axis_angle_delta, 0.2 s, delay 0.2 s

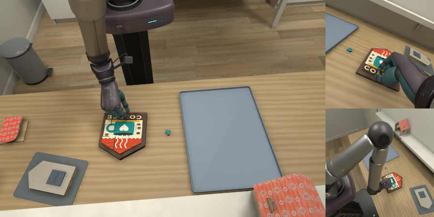R 379 -67 46, 10 30 -95, 98 -21 4, 4, tips 15 33 124, 16 60 125, 6 44 75, -10 40 66, -21 39 60. Base. Camera 856 9 750, -55 7 -83, 19 98 -4

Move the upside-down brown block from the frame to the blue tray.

position: 0.1 0.0 -0.6; gripper: 0.4; thumb: -0.1 0.0 0.0; index: 0.0 0.1 0.0; middle: 0.0 0.0 0.0; ring: 0.0 0.0 0.0; little: 0.1 0.0 0.0
base: 0.0 0.0 0.0
